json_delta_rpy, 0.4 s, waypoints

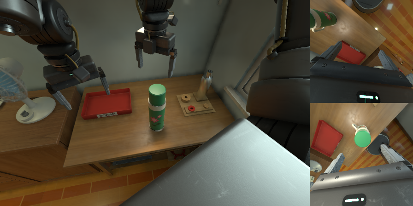R 440 -248 399, 0 0 -100, -87 -49 0, 110. L 456 -8 369, 0 0 -100, 0 100 0, 110. Base. Camera 115 -42 659, 55 -35 -76, -54 -84 0

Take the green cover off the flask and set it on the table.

{"right": {"position": {"x": 1.2, "y": 0.9, "z": -0.8}, "rotation": {"roll": 0.5, "pitch": 0.2, "yaw": 0.3}}, "left": {"position": {"x": 0.8, "y": 0.0, "z": -0.4}}, "base": {"forward": 28.4, "left": -2.3, "turn_left": -9.6}}
